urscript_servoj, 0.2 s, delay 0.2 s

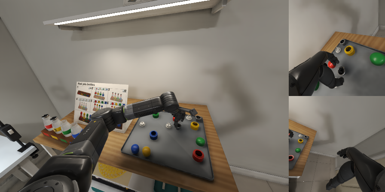R joints 123 35 -60 97 84 -115 58, 448 -158 408, 0 0 -100, 100 0 0, 96, tips 15 -12 123, 21 106 124, 4 106 125, -13 107 122, -28 104 102. L joints 76 46 -64 100 50 -78 48, 586 220 60, 0 0 -100, -100 1 0, 50, tips 15 -14 124, 23 -79 126, 7 -80 125, -10 -40 66, -22 -39 60. Torso joints 216. Base. Camera 125 59 509, 65 58 -49, 63 -77 -8
servoj([2.1519, 0.6088, -1.0390, 1.6888, 1.4588, -2.0088, 1.0159]) # right
rq_move(0) # right
set_thumb([0.015, -0.012, 0.123]) # right
set_index([0.021, 0.106, 0.124]) # right
set_middle([0.004, 0.106, 0.125]) # right
set_ring([-0.013, 0.107, 0.122]) # right
set_little([-0.028, 0.104, 0.102]) # right
servoj([1.3268, 0.8027, -1.1203, 1.7397, 0.8720, -1.3542, 0.8449]) # left
rq_move(122) # left
set_thumb([0.015, -0.014, 0.124]) # left
set_index([0.023, -0.079, 0.126]) # left
set_middle([0.007, -0.080, 0.125]) # left
set_ring([-0.010, -0.040, 0.066]) # left
set_little([-0.022, -0.039, 0.060]) # left
set_torso([0.216])
set_base([0.000, 0.000, 0.0000])

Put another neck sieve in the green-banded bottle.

servoj([1.2799, 0.8051, -1.1318, 1.7377, 0.8324, -1.3115, 0.8592]) # left
rq_move(123) # left
set_thumb([0.014, -0.014, 0.124]) # left
set_little([-0.021, -0.039, 0.060]) # left
set_base([0.000, 0.000, -0.0001])
